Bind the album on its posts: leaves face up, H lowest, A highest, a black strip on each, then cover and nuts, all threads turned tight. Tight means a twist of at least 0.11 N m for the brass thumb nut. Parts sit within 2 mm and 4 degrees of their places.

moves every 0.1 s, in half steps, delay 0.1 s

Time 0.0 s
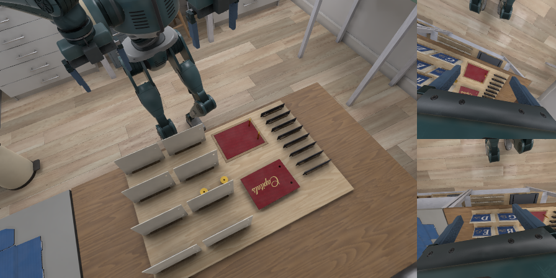C560 R424605364500600499582500558110e355553394 L496598388500600501583500556110e512556461

hold
B502498500
B509493500
B518486500
B528479501
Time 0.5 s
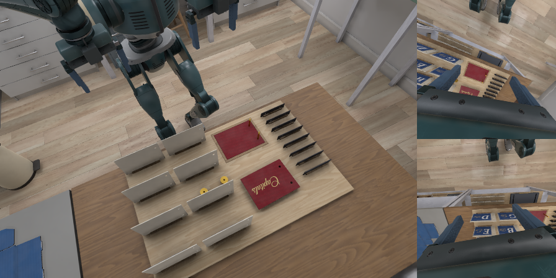C560 R424604362500600499582501558110e355553392 L496597386500600500583500556110e512556459

B535474501
B541469501
B545466501
B547465501
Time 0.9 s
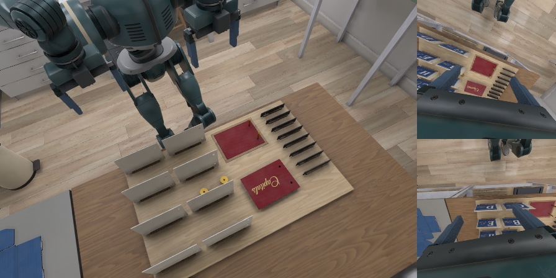C560 R424604343500600499582500558110e354553375 L495598367500600500582500557110e511556443

B546465501
B544466501
B541469501
B535474501
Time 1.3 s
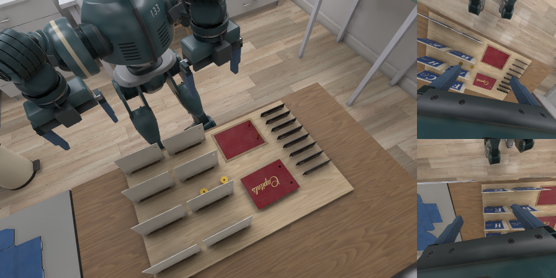C560 R423605318500600499581500558110e353553351 L494598343500600501582500557110e510556419

B528479501
B519486501
B510493500
hold
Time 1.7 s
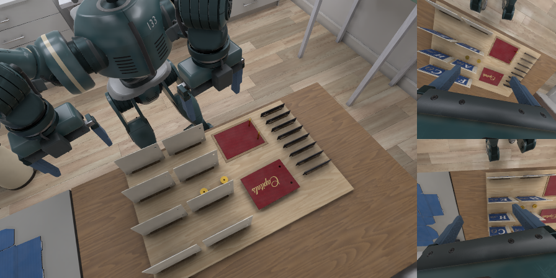C560 R423605305500600500581500558110e353553335 L494598330500600501582500557110e510556403

hold
hold
hold
hold
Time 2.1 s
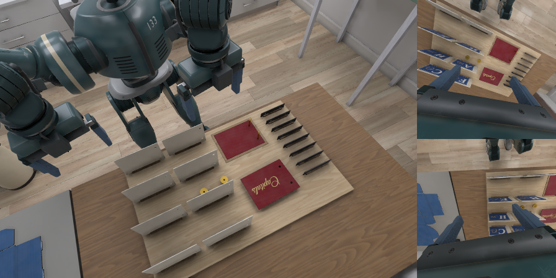C560 R423605305500600499581500558110e353553334 L494598330500600501582500557110e510556403

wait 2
R500494500 L500494500
R500482500e500482500 L500482500e500482500
R500464500e500464500 L500464500e500464500
R500450500e500452500 L500450500e498454499
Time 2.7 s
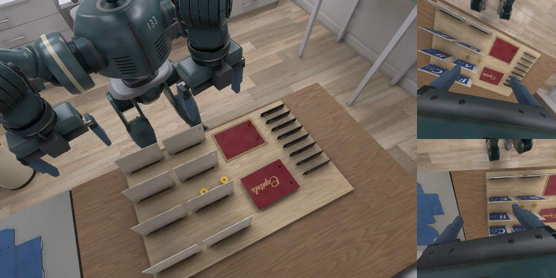C560 R423603305500600500581500558110e353552334 L494596330500600501582500557110e510555402

R500448500e502454501 L500448500e497454498
R500452500e502456501 L500452500e498456499
R500460500e500458500 L500462500e502458501
R500474500e498464496 L500476500e506464502
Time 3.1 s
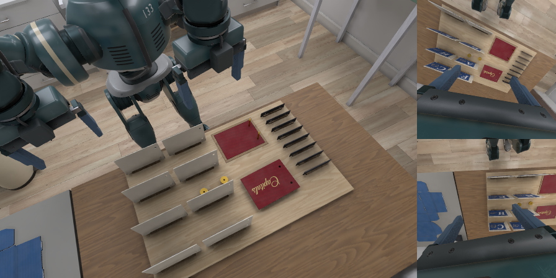C560 R423593305500600499581500558110e353542334 L494586330500600501582500557110e509545402

hold
hold
hold
hold
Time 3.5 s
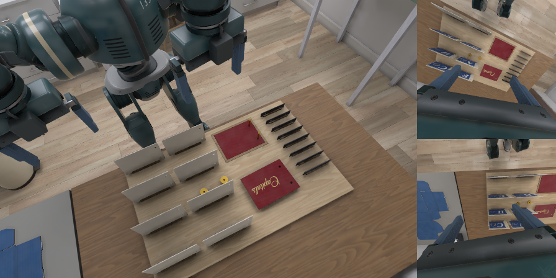C560 R423590305500600499581500558110e353538334 L494583330500600501582500557110e510541402

hold
hold
R500500500 L497500498499498502500
L489500495497496508500
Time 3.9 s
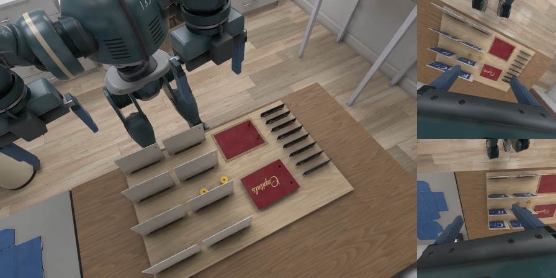C560 R423589305500600499581500558110e353538334 L494583330500600501582500557110e510541402

L481502492495492511500
L474504489493488517500
L466504486491482523500e511504505
L456502482491478530500e513504506
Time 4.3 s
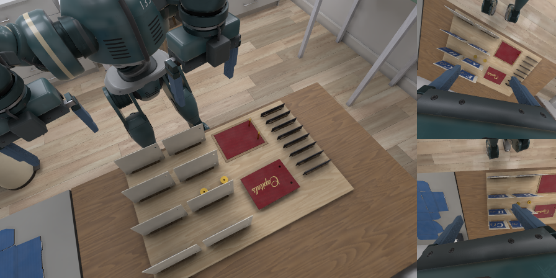C560 R423589305500600499581500558110e353538334 L489583328488599495576512564110e512542403

L449496479491474535500e514506507
L441490479493470542500e519508508
L437482479493464549500e523510509
L434474476498458557500e525512510
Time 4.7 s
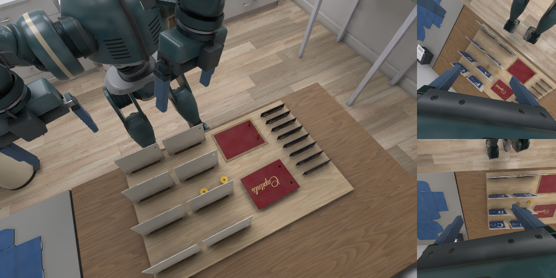C560 R423589305500600499581500558110e353538334 L479582324466593486558532575110e514543404

L433462474503454563500e525514510
L433448474509452569500e526514511
L440434474514448575500e530516513
L450424473521446582500e530518516
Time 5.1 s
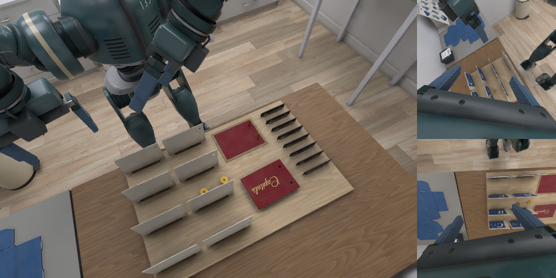C560 R423589305500600499581500558110e353538334 L465573318435571472511545589110e519545406

L466414472531444589500
L482406470539446595500
L502402470545448601500
L523406467553448607500
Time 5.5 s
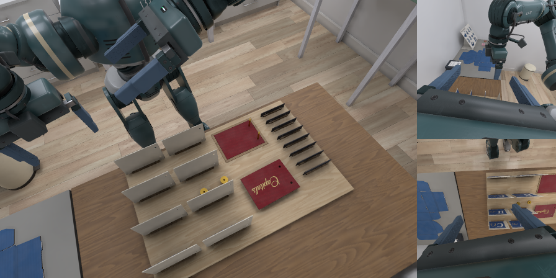C560 R423589305500600499581500558110e353538334 L459555312417530453454510588110e526549409

L545414466561452612500
L566426468565456617500
L585446468570460621500
L598468470572464625500
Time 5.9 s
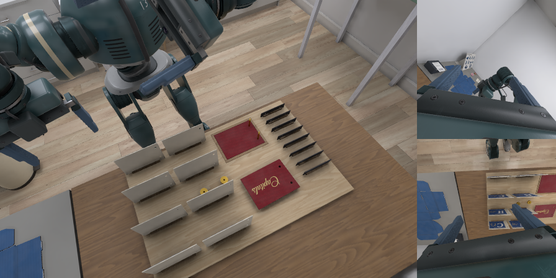C560 R423589305500600499581500558110e353538334 L469538305430492430452432556110e532554414

L606494473574466626500
L610520481574466629500
L610544488573466627500
L608564499572464625500e521518529
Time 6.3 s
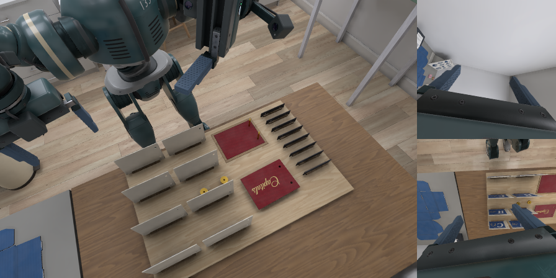C560 R423589305500600499581500558110e353538334 L491539301463486408527404504110e538559420

L601580511572460622500e515506532
L591586526569454618500e510500531
L578590542567450611500e507496529
L562590557565448603500e505490528
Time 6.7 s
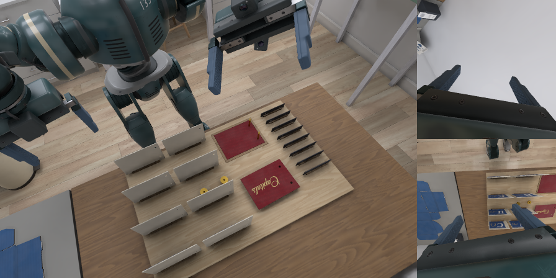C560 R423589305500600499581500558110e353538334 L513557305496523403596473490110e542562428

L545592572565448596500e504490527
L527588584564448587500e502492526
L510582594564448580500e501494523
L503576599564446573500e502494518
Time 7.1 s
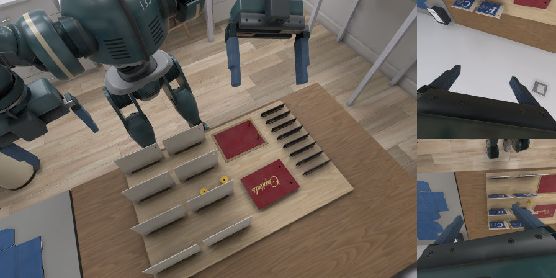C560 R423589305500600499581500558110e353538334 L520576322501564423590533529110e543561433

L499572594561446563500
L502572582559446552500
L509572564555446540500
L518570548550446530500
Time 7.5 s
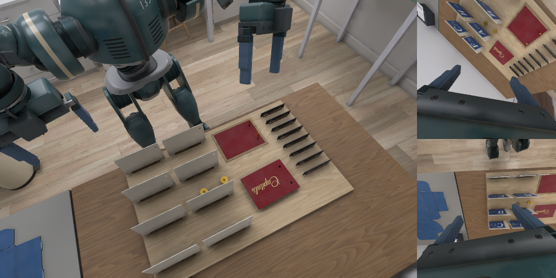C560 R423589305500600499581500558110e353538334 L520588339495587451558542570110e544561435

L522568535544448521500
L525564527537450513500e499514473
L525560520533454508500e499516473
L523556516529460503500e499514473
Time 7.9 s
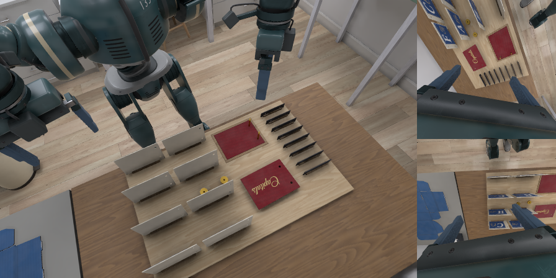C560 R423589305500600499581500558110e353538334 L524602346496597478522522595110e543562431

L523548513524464500500e499510477
L518540512520470499500e499510480
L518534510516474499500e499510484
L512526508513480499500
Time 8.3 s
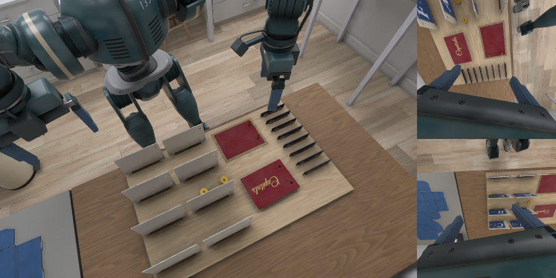C560 R423589305500600499581500558110e353538334 L529612349499600496496504600110e543565426

L508518506508486498500
L505510503506492499500
hold
hold
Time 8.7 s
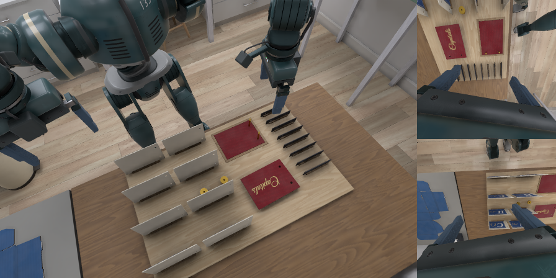C560 R423589305500600499581500558110e353538334 L530615350500600500488500599110e543566424

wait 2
R497498498500502500500
R490496493499508497500
R481492485500514493500
R473490479500520490500e472506512
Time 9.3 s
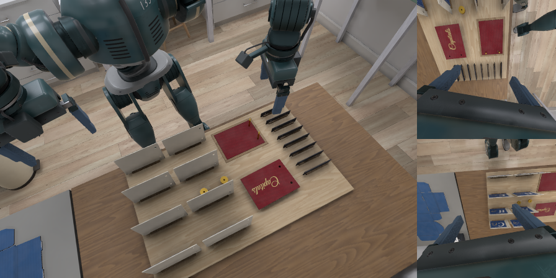C560 R421589303502600499584499554110e351539334 L530615350500600500489500599110e543566424

R465486476501526488500e466506518
R458484473502532487500e459510518
R451486469501538484500e450518517
R443488466502542482500e446524519
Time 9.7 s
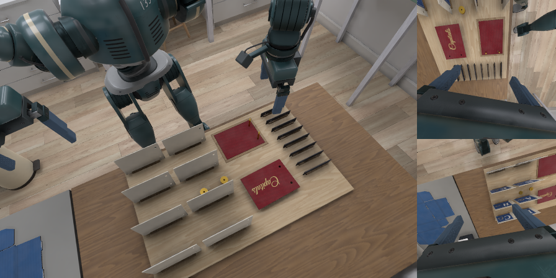C560 R414586299510599499592491537110e345540337 L530615350500600500489500599110e543566424

R439490465505544479500e442532521
R434494465508546474500e440540520
R433502466512548472500e439546519
R435510468515550471500e441554515
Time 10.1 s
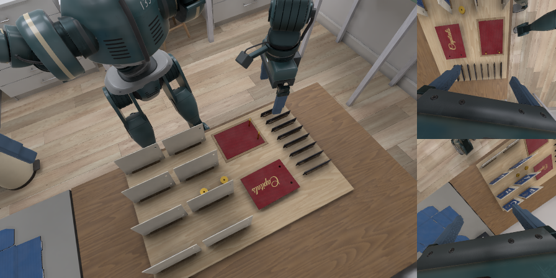C560 R401584291527596497596473505110e333547341 L530615350500600500489500599110e543566424

R441518469519550469500e446562511
R448526469523548467500e451570508
R459534472527544468500e460578499
R472542474531542468500
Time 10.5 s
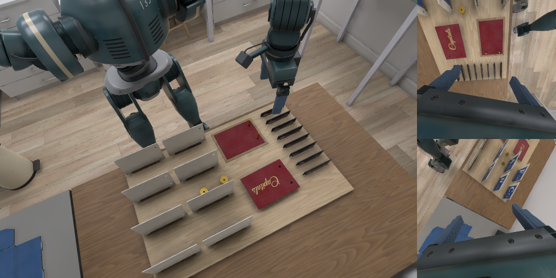C560 R389588285548588498582454467110e321560344 L530615350500600500489500599110e543566424

R488548475534538468500e477582487
R504550476536534469500e488584479
R522552479538528473500e498580474
R538550480537522477500e509576465
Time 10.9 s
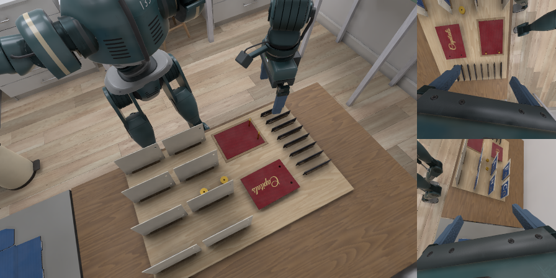C560 R388599279569572504555451432110e316581340 L530615350500600500489500599110e543566424

R553548483537516482500e521570459
R562544487535512488500e531562455
R567542490531510494500e536548454 Le500500500
R572534491526506501500e541534455
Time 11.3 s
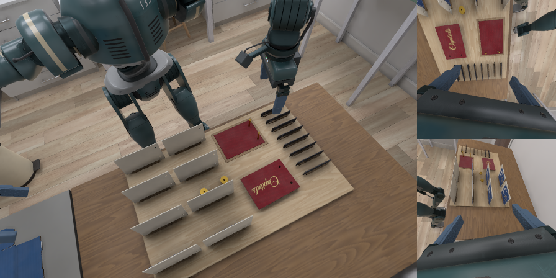C560 R400609276577563514543466417110e322594331 L530615350500600500489500599110e543565424

R574526495523504506500e544522453
R573524497519502511500e548512455
R570518497513502513500e548504458
R564512498510502517500e549494461
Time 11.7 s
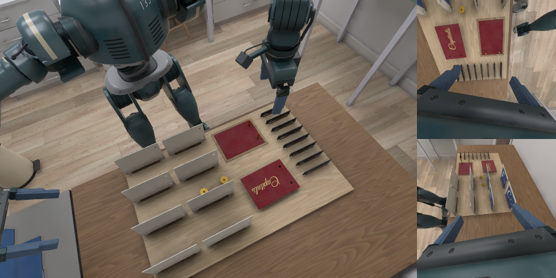C560 R413613275574564521543479412110e330597323 L530615350500600500489500599110e543566424

R560508500508502517500e545486466
R556504500505502518500e546486468
R552500499501502516500e540482474
R544496499499504516500e537478477
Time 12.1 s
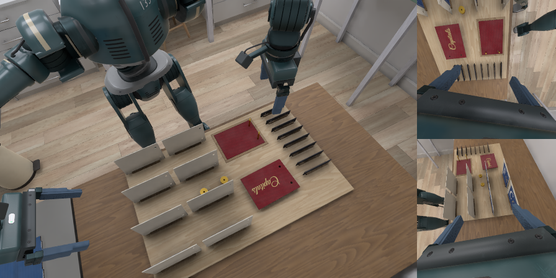C560 R426615275566571524544489411110e340595316 L530615350500600500489500599110e543566424

R537494499499504516500e534474482 Le500498500
R530494499497504515500e529476486
R524494497497504512500e524478490
R518494498498502511500e519480494
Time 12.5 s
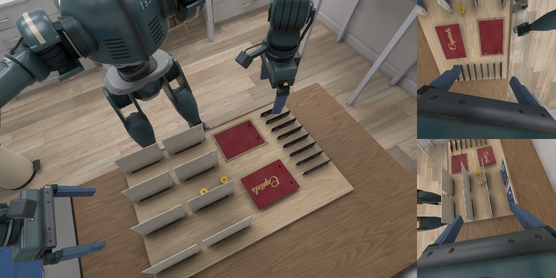C560 R433613274558578521542493410110e347591312 L530615350500600500489500599110e543565424

R514494497497502508500e516484494
R511494498498502506500e513490495
R506498499e507496497
Re504498498
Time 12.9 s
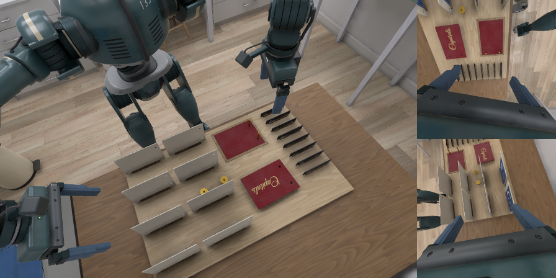C560 R436612274554582519541494409110e351587310 L530615350500600500489500599110e543565424

hold
hold
hold
R502506501500500500460 L500506500
R501514503500500500460 L500514500
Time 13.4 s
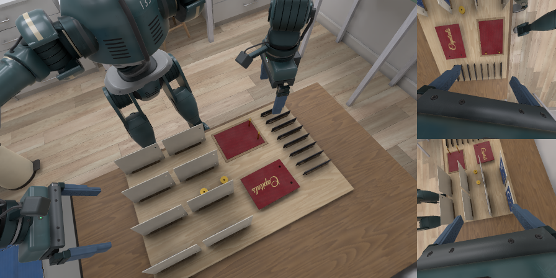C560 R436612274554582519541494409110e351587310 L530615350500600500489500599110e543566424

R499534502499500502460 L500532500
R500552500500500500460 L500548500
R500568500500500500460 L500552500
R500574500498500499460 L500544500501502498500
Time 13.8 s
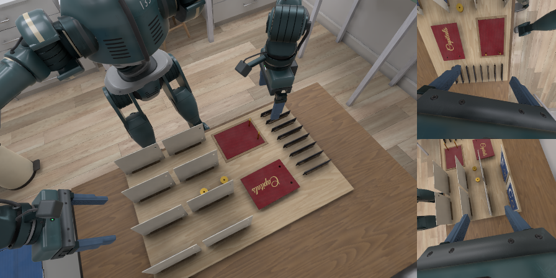C560 R436621274554582519541494409074e350589311 L530622350500600500489500599110e544568424

R500574500498500499460 L500526500
R498566499500500500465 L500512500
R498548499
R500528500 L500500500
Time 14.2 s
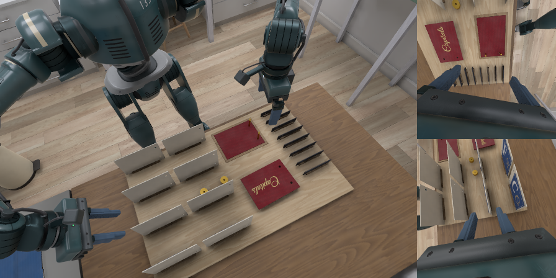C560 R436635274554582519541494409038e349594311 L530627350500600501490500599110e545571424

hold
R500502500
R500500500
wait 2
R502504501
R507510500
